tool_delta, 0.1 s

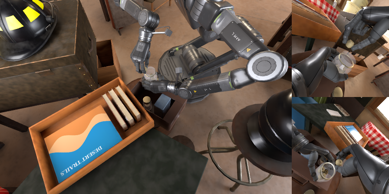R -47 575 498, 1 100 -8, -47 -7 -88, 18, tips 14 27 124, 24 60 126, 6 60 125, -10 42 58, -22 41 52. L -20 658 516, -37 36 86, 92 0 40, 63, tips 16 -8 125, 20 -86 125, 3 -86 125, -13 -85 122, -27 -86 110. Camera 1226, -6 86 50, 100 7 0

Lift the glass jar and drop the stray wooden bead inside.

R500500500500500500486t500509498i499496499m500498499r500500500l501499501 L509478492505500498486t502463492i500522497m501512498r500505500l500498499
